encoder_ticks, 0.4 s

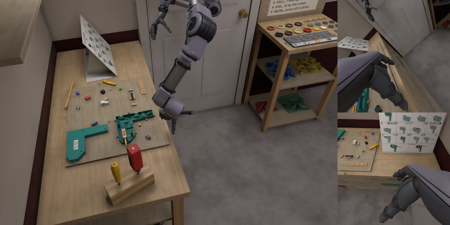R joints -29 1 136 -157 91 -165, 222 -64 1049, -37 44 -82, 92 6 -39, 96, tips 15 -12 123, 26 105 124, 5 106 125, -16 106 122, -40 102 103. L joints -51 73 70 145 -57 -140, 105 593 924, 7 0 -100, -28 96 -2, 72, tips 15 12 123, 26 -105 125, 5 -44 74, -11 -40 66, -27 -38 59. Torso joints 730. Base. Camera -9 1506 1846, 10 -73 -68, -99 -10 -4
1720,2063,3599,266,3081,169,96,15,-12,123,26,105,124,5,106,125,-16,106,122,-40,102,103,1471,2880,2845,3701,1403,449,72,15,12,123,26,-105,125,5,-44,74,-11,-40,66,-27,-38,59,730,0,0,2048

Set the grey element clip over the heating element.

1721,2061,3598,265,3081,168,96,15,-12,123,26,105,124,5,106,125,-16,106,122,-40,102,103,1489,2903,2837,3708,1406,511,67,15,8,124,25,-102,126,5,-44,74,-12,-40,66,-27,-38,59,730,0,0,2048
